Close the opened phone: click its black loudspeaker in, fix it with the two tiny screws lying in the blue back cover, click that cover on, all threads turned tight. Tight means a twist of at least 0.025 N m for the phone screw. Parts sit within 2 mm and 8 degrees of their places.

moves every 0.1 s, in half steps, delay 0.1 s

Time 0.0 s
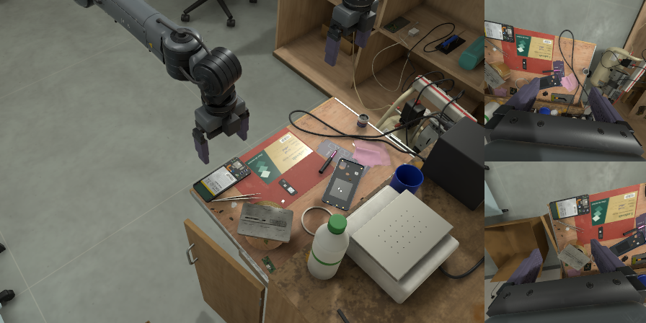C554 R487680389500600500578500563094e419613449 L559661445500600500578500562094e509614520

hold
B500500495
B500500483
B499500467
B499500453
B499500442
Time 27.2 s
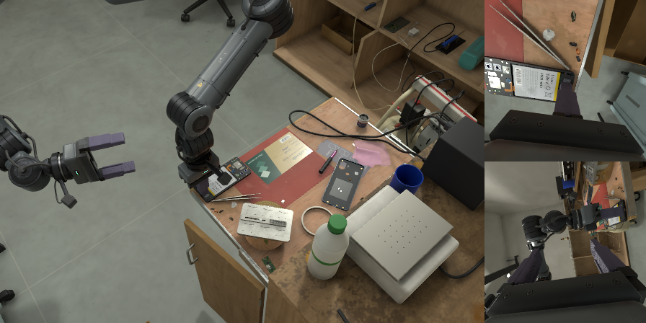C554 R432687392596500527500600500094e324643433 L470735396500600500422500437000e512632447

L500452497e509466498
L500468497e506482498
L500490500e502496499
Le499498498
hold
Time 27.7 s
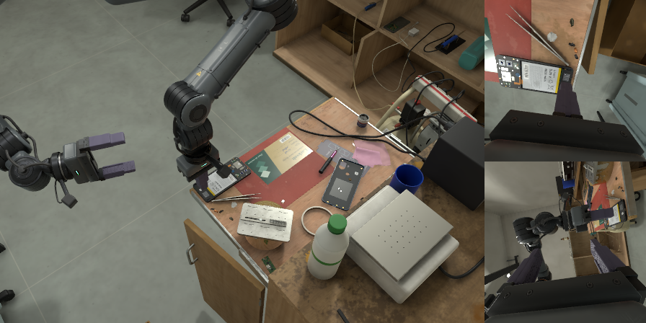C554 R433687393596500527500600500094e324643433 L470728396500600500422500437000e514627447

hold
hold
hold
L500520500
L500538500
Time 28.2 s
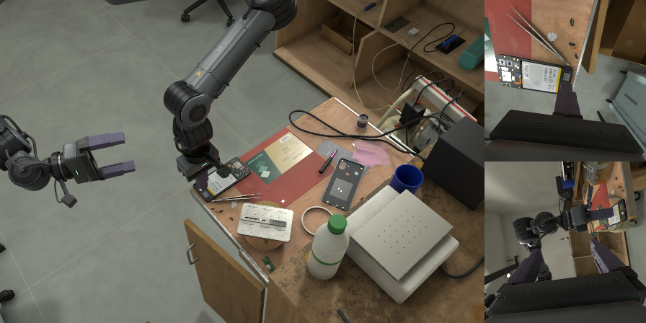C554 R432687393596500527500600500094e323643433 L470728396500600500422500437000e513627447

L498534501
L500522500
L500514500
L500508500
L500504500500498500500
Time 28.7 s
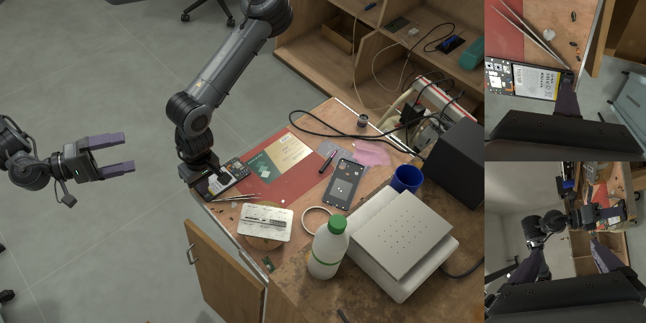C554 R432687393596500527500600500094e323643433 L470735396500600501422500437000e511632447

L500502500500496500500
L500502500500496500500
L501502502500496500500
L501502502500496500500
L501502502500496500500
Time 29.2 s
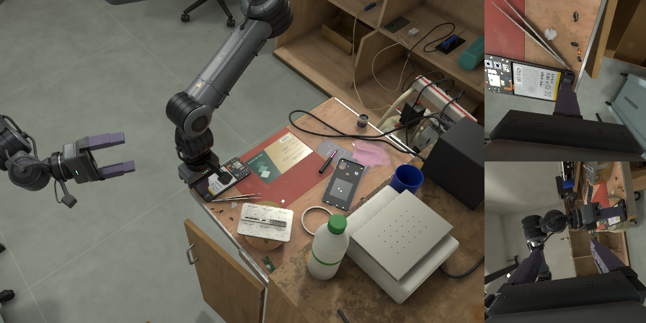C554 R432687393596500527500600500094e323643433 L470735396500600500424500435000e511632447

hold
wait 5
L500502500500498500500
L500502500500496500500
hold
L497502500500498500500
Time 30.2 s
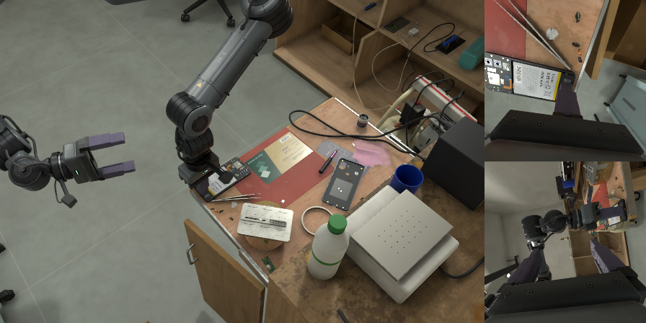C554 R432687393596500527500600500094e323643433 L470736396500600500426500433000e512632447

L497502500500498500500
L497502500500498500500
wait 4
L498506501
L500510503
L500514506
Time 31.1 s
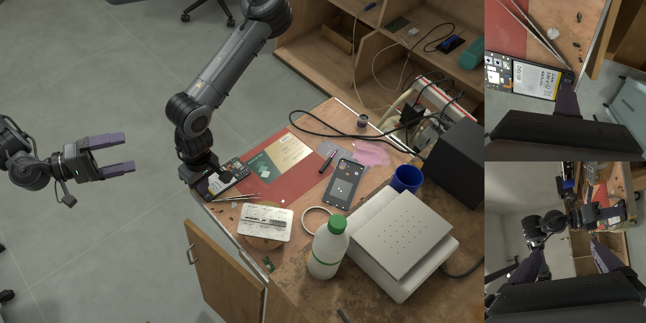C554 R432687393596500527500600500094e323643433 L470736396500600500427500432000e511632447

L501518507
L502522509
L502526512
hold
hold
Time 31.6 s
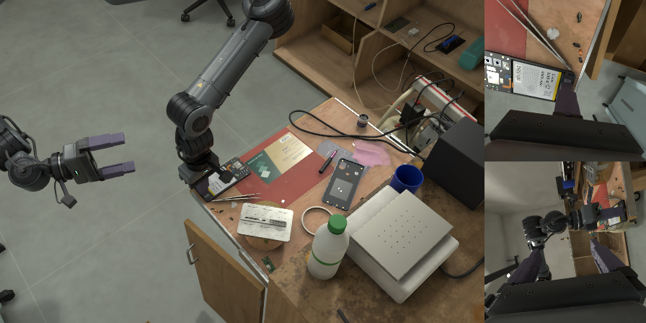C554 R432687392596500527500600500094e323643433 L470736396500600500427500432000e512633447

hold
L502520509
L502512506
L501508504
L501504502
L503502503
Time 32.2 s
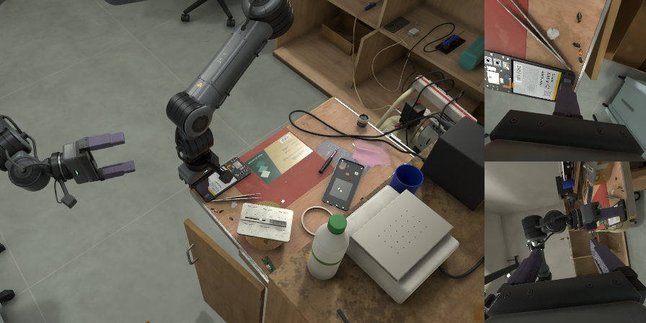C554 R432687392596500527500600500094e323643433 L470736396500600500427500432000e512633447

hold
L504502505
hold
L505502503
hold
hold
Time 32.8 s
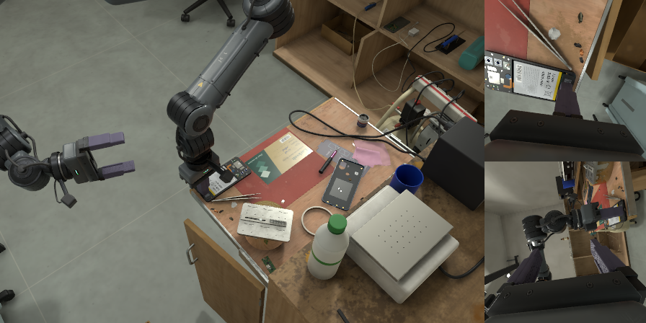C554 R432687392596500527500600500094e323643433 L471735396500600500427500432000e513632447

L503502503
hold
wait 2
L500486500
L502470499
L506454498
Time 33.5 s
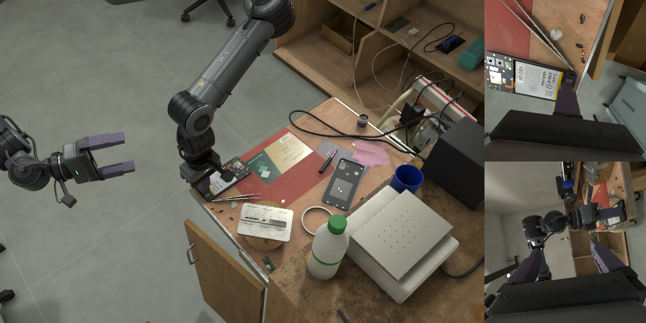C554 R432687393596500527500600500094e323643433 L471734397500600500427500432000e513632447

L516448500497502500534
L539454503496508498500
L566468507493512495500
L587480507490514495500e572468526
L599486505488516495500e577466535
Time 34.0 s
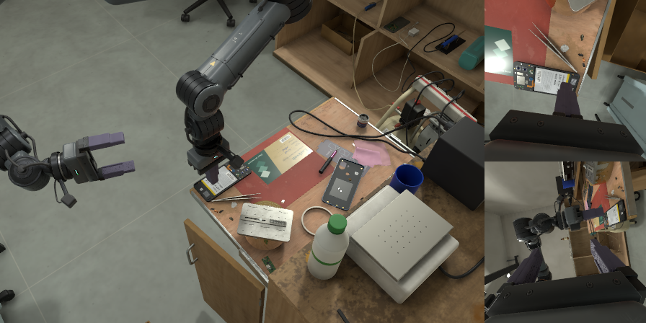C554 R432687393596500527500600500094e323643433 L480723397502600496424499435000e524623449

L602486506488516495500e579474541
L601488508489516493500e574482544
L601490508489518493500e569480547
L601492508488518495500
L600496507488516495500
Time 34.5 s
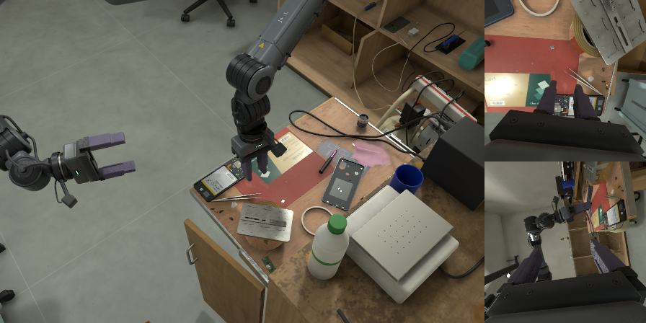C554 R432687393596500527500600500094e323643433 L508719399506599485414497449034e545616461

L600504507489516493500
L600510507489516493500
L599514508488516495500
L599516508488516495500e550518562
L601520508488516495500e546524563
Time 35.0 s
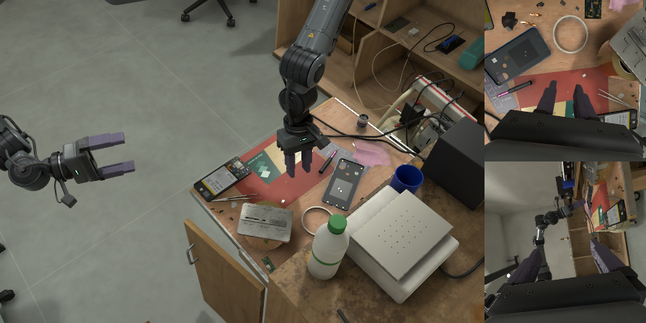C554 R432687393596500527500600500094e323643433 L536720401507596472407497464034e561616476

L600522507488516495500e537516556
L599522508488518492500e534522555
Re498500501 L597518507486518493500e529528556
L590520507488514495500
L558510503492508496500
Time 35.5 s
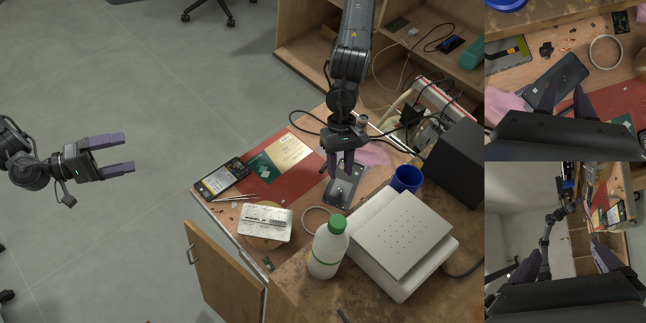C554 R432687393596500527500600500094e323643433 L564726403507591460402499480034e571622492

hold
hold
L499500498500500500500
hold
hold
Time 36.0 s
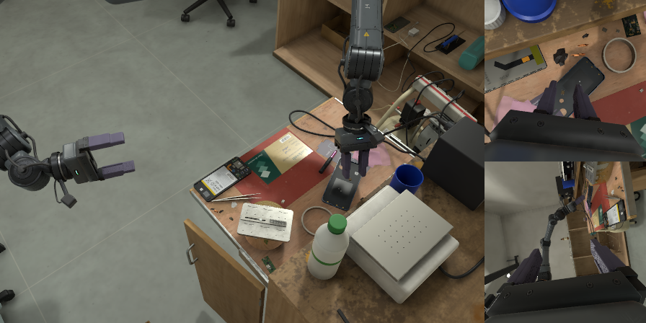C554 R432687393596500527500600500094e324643433 L571727403507590457401500484034e573623496

hold
hold
L498506501500500500497
L498512501500500500496
L501516502
L500516500500500500497
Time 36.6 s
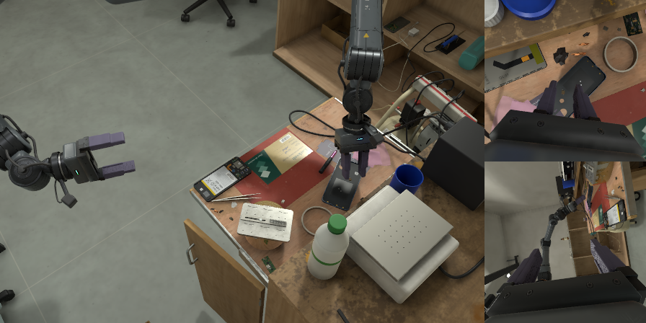C554 R432687393596500527500600500094e324643433 L571729403507590457401500484030e572624495

L498514501
L500512500500500500497
L500514500
L500514500500500500497
L500512500
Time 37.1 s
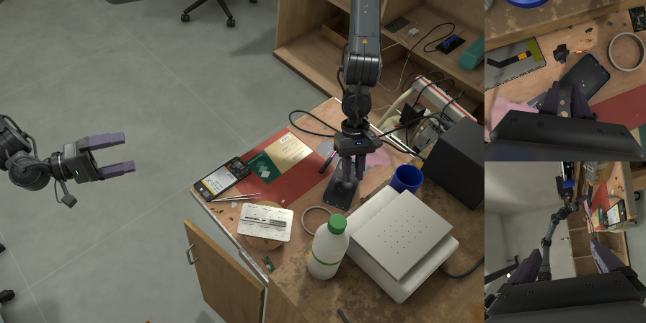C554 R432687393596500527500600500094e324643433 L571733403507590457401500483024e572626494

L500510500500500500497
L500506500
L500502500500500500497
hold
L501500502500500500497
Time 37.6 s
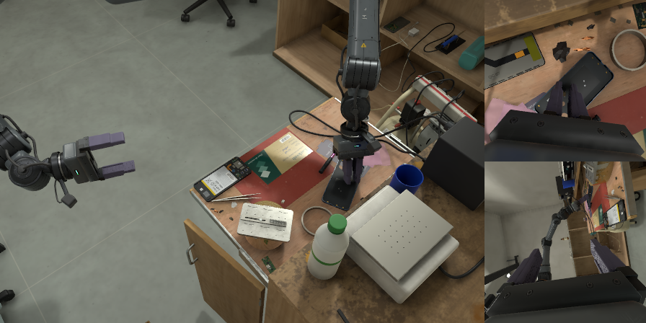C554 R432687393596500527500600500094e324643433 L571735403507590457401500483015e571627493

hold
L500500500500500500497
hold
L500500500500500500497
hold
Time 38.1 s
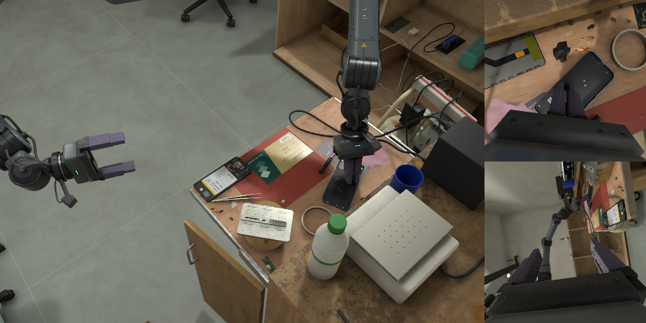C554 R432687393596500527500600500094e324643433 L571735403507590457401500483009e571627494

hold
hold
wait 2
L500488500500498500500
L503476497500494500500
L516480491500486500500
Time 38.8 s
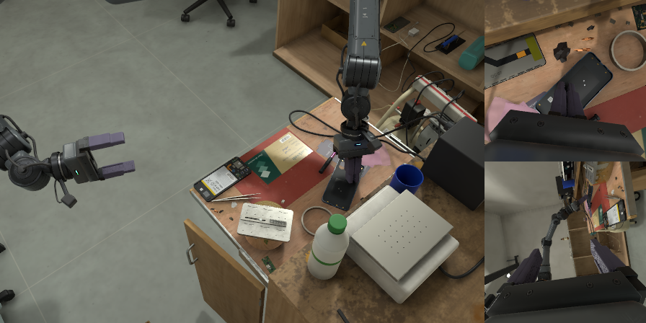C554 R432687393596500527500600500094e324643433 L571733403508590457402500482006e572627494

L531490487500476500500
L537496485500470500500
L538500483500468500500
L529510488502474499500
L516518491502486499500
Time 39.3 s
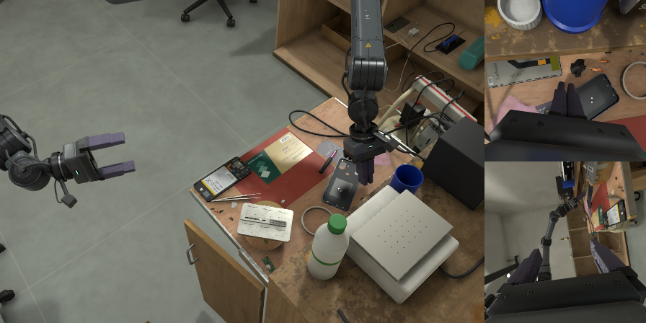C554 R432687393596500527500600500094e324643433 L580731399518590460409500459006e570627491

L507520496500494500500
L503516500
hold
L500502500500500500507
hold
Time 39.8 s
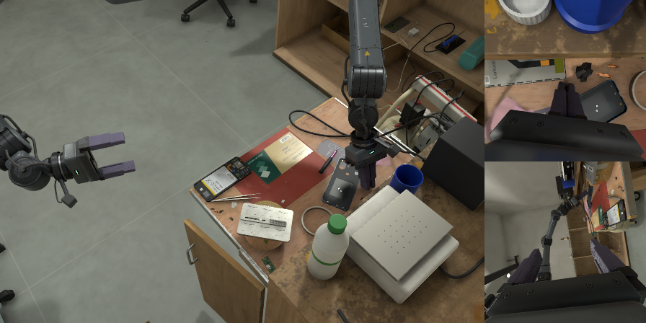C554 R432687393596500527500600500094e324643433 L581735399520590461411500455006e568630488

hold
hold
hold
hold
L494486500499502498508
L486472496495504497500
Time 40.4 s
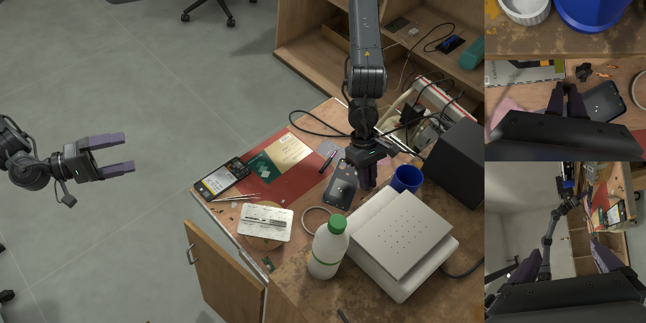C554 R432687393596500527500600500094e324643433 L581735399520590461411500455020e568630488

L468476490488510495500
L446488486481518493500e512494524
L436492483475520492500e511498522
L438496482474520491500
L456506488482514491500
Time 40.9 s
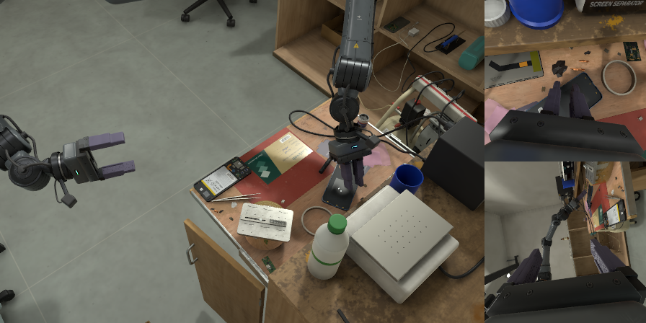C554 R432687393596500527500600500094e324643433 L569730395519581444405499468021e571628493

L476516494492508496500
L489512496494504500500
hold
L500500500500500500500
hold
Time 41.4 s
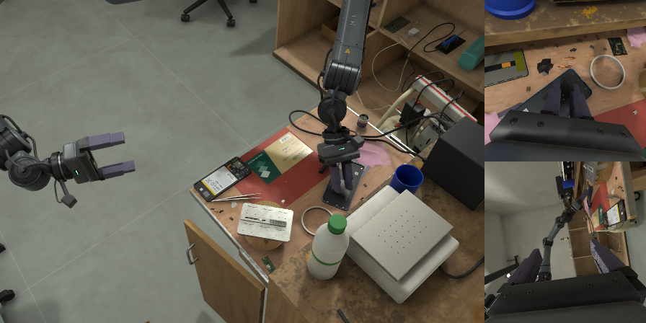C554 R432687393596500527500600500094e324643433 L564732394518576438404500473021e571631494

hold
hold
hold
L500504500500500500497
L500506500500500500496
L500506500
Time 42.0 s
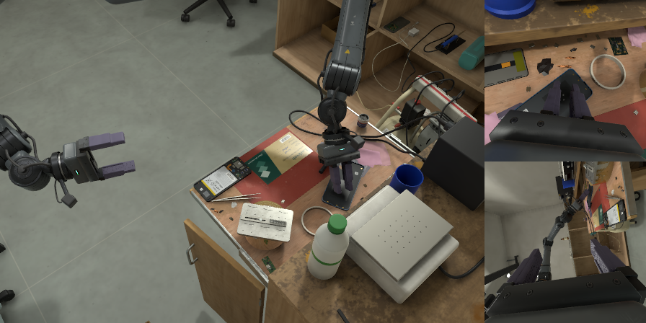C554 R432687393596500527500600500094e324643433 L564733394518576438404500473021e571631493

L500506500
L500508500
L500506500
L500506500
hold
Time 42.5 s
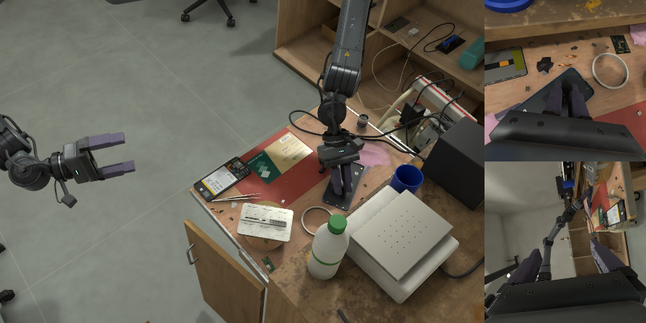C554 R432687393596500527500600500094e324643433 L564734394518577438404500473017e571632493

L498502501
hold
hold
hold
hold
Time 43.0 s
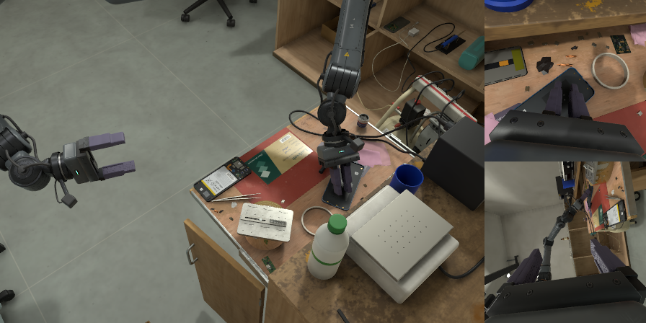C554 R432687393596500527500600500094e324643433 L564734394518576438404500473017e571632493

L500500500
L500498500
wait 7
L500500500500500500497
hold
L500500500500500500496
hold
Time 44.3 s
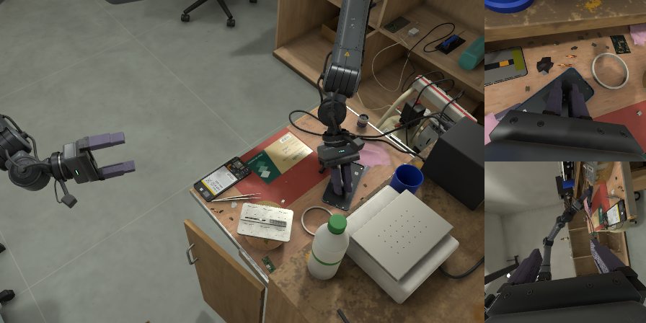C554 R432687393596500527500600500094e324643433 L564734394518577438404500473017e571632493

hold
L500500500500500500497
hold
L500500500500500500497
hold
